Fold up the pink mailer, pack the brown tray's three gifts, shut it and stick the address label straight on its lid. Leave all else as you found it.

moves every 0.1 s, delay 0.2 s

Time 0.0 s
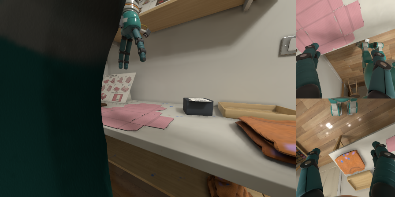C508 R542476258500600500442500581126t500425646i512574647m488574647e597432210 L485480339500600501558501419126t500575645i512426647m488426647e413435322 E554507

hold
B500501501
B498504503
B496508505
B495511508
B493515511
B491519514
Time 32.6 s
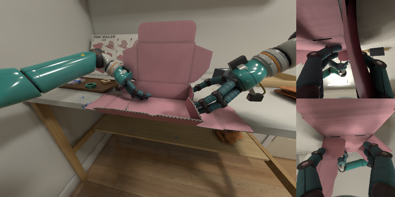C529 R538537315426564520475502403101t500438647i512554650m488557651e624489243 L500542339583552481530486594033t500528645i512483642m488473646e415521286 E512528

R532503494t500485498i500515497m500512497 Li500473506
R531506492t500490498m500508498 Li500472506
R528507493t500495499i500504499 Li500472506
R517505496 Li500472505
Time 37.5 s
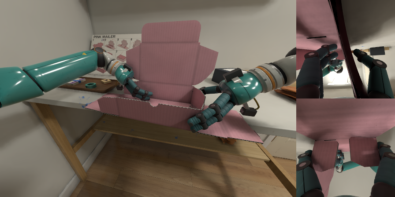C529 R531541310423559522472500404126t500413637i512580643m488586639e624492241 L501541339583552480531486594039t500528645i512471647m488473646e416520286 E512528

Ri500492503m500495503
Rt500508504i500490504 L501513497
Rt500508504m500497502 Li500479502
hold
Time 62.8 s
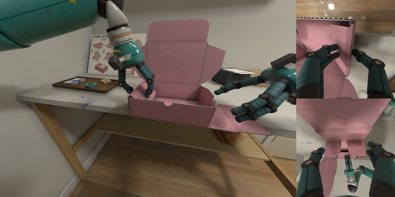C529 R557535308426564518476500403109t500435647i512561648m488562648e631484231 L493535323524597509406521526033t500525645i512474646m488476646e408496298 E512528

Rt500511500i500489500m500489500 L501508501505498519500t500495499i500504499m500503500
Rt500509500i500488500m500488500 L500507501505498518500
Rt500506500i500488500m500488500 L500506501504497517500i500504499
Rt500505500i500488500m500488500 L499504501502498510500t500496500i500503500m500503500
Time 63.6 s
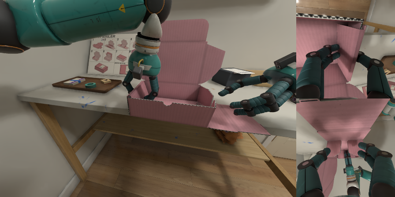C529 R558535307426564518476500403069t500453646i512539647m488539647e631484230 L492540324484597518404481520025t500520645i512477646m488479646e428492306 E512528

Rt500516498i500485498m500485498 L496500501499500496500t500493498i500506499m500507499
Rt500503500i500499500m500499500 Lt500493498i500506498m500507498
Rt500510498i500496499m500496499 L499500500t500492498i500507498m500508498
Rt500497501i500506501m500507501 Lt500492497i500507498m500509497
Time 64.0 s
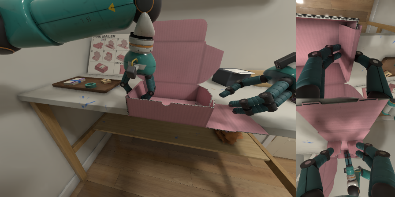C529 R558535307426564518476500403048t500465645i512530646m488530646e631484230 L491540324489598517403486521017t500516644i512481646m488483645e424493305 E512528

Lt500492497i500507498m500509497
Rt500496501 Lt500491497i500508498m500510497
Rt500498500i500502500 L500501500499501499500t500490497m500510497
L500502500499501496500t500490496i500508498m500510497
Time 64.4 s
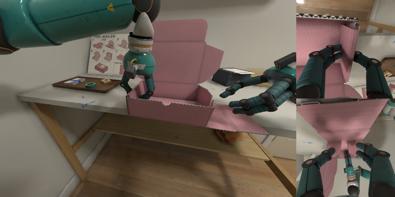C529 R558535307426564518476500403052t500465646i512534647m488534647e631484230 L490540324489598517403486521013t500514643i512484645m488485645e423493305 E512528

L499504500499501494500t500489496i500509497m500511496
L499505500498501494500t500489496i500509497m500512496
R500501500 L499506500498501494500t500489496i500509497m500512496
L499507500498501494500t500489496i500509497m500512496
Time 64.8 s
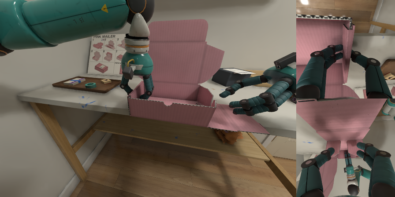C529 R558535307426564518476500403056t500463646i512536647m488536647e631484230 L490540324496599516403492523005t500510642i512487645m488488645e421494304 E512528

L499507500499500496500t500488495i500510497m500513495
L499507500499500498500t500487495
L500507500t500487494i500511496m500514494
hold
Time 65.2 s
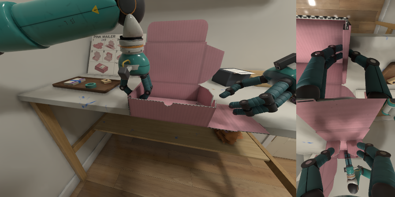C529 R558535307426564518476500403056t500463646i512536647m488536647e631484230 L490541324503599515403499523004t500509642i512488645m488489645e417495302 E512528

Lt500485493i500512495m500516493
hold
Lt500484493i500513495m500517493
R501499502
Lt500483492i500514494m500518492
Lt500482491i500515494
hold
Lt500481490i500516493m500519491
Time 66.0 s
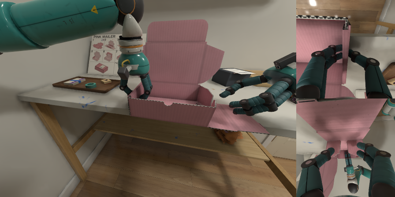C529 R558535308426564518476500403056t500463646i512536647m488536647e631484230 L490541324504599514403500524003t500509642i512489645m488489645e416495302 E512528

R497501501t500496500i500504500m500504500
R485503506 Lt500479489i500517492m500521490
R472504510499499500500
R467503511 Lt500478488i500518492m500522489
R469502509e490505520
R470502507e490503518
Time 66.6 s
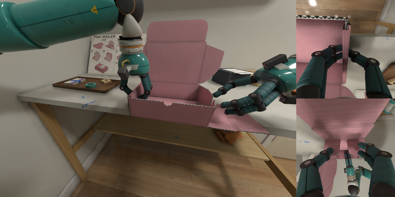C529 R551536310425564517477500403063t500460646i512539647m488539647e629486234 L490541324504599514403500524003t500509642i512489644m488489645e416495302 E512528

R471501507e490504517
R474500507e490503516
R478501505
R484500504t500499500
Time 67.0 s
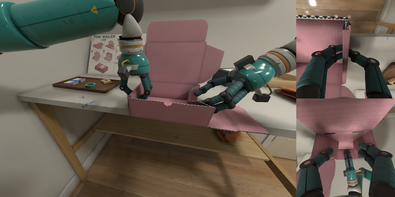C529 R538536313426564517477500403063t500459646i512539647m488540647e624489243 L490541324504599514403500524003t500509642i512489644m488489644e416495302 E512528

R490501502
R498500502
R506499500
R520497496i500501500
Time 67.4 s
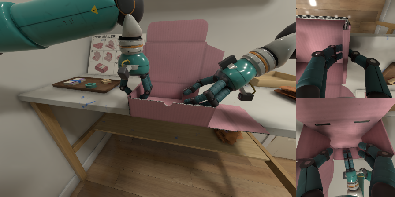C529 R531536315426565517477499403063t500459646i512539647m488540647e621490247 L490541324504599514403500524003t500509642i512489644m488489644e416495302 E512528

R533496493
R539496491e516490476
R538496491498501501500t500504500i500496500m500496500e515488476
R530496490493506502500t500512500i500488500m500488500
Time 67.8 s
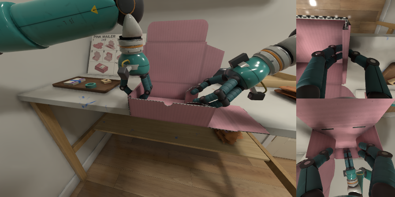C529 R537535313426565517477500403063t500459646i512540647m488540647e625488242 L491541324504599514403500524003t500509642i512489644m488489644e416495302 E512528

R521498489488510503500t500512500i500488500m500488500
R514499489485512503500t500512500i500488500m500488500
R511500489485512504500t500512500i500488500m500487500
R509500490485512504500t500507499i500495499m500495499
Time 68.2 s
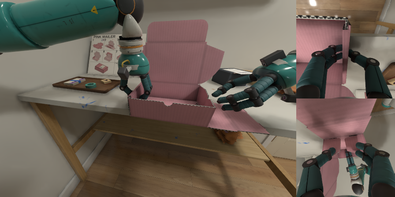C529 R552533308425564517469490405046t500468646i512531647m488531647e630483233 L490541324504599514403500524003t500509642i512489644m488489644e416495302 E512528

R509500490485512503500t500519493i500485495m500485495
R509500490485512503500t500502500i500498500m500499500
R508500490485512504500t500510497i500492498m500492498 Lt500479489m500523488
R508500490485512504500t500495503i500502502m500502502
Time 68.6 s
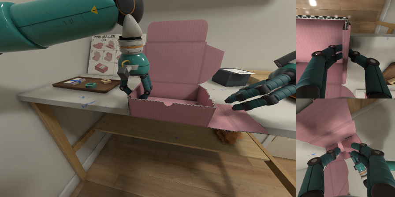C529 R556533303425565517453468418021t500482644i512519645m488519645e632480228 L490541324504599514403500524003t500509642i512489644m488489644e416495302 E512528

R509500490485512503500t500504499i500496499m500496499e504487491
R509500490485512503500t500494503i500503502m500503502e504486491
R509500490486512503500
R509500490486512503500
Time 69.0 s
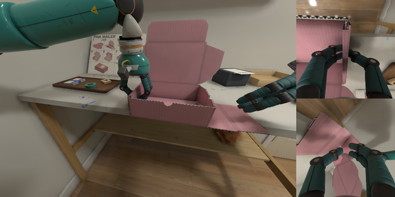C529 R560533299425564516443451434013t500485644i512516645m488515645e634475224 L490541324504599514403500524003t500509642i512489644m488489644e416495302 E512528

R509500490485513504500t500498500
R509500490485512504500
R509500490485512504500
R509500490485512504500
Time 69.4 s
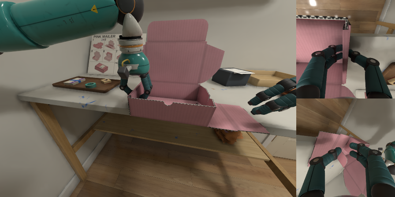C529 R564532294425564517435434462020t500481646i512518647m488517647e636470219 L490540324504599514403500524003t500509642i512489644m488489644e416495302 E512528

R510501491486512504500
R512505493488512506500
R514510495490513509500
R517518500495512512500
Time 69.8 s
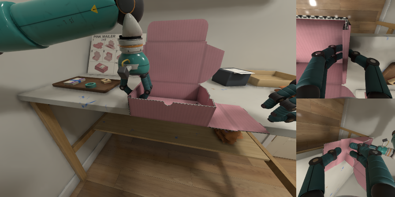C529 R568532289425564517435425489020t500481645i512518647m488518647e636467215 L490540324504599514403500524003t500509642i512489644m488489644e416495302 E512528

R519524504500511514500
R520528506503511515500e498541486
R520526506503510514500e496546483
R513517503502507509500
